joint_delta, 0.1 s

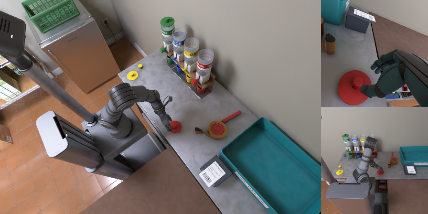R joints 54 26 50 144 99 -62 9, 315 -145 74, 30 -17 -94, -51 -86 0, 39, tips 13 13 104, 18 65 105, 3 65 105. Torso joints 587. Base. Camera 133 -492 1082, 17 42 -89, 81 -58 -12

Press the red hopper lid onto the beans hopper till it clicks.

R456592437460427478547501t500500500i500500500m500500500 B500500500
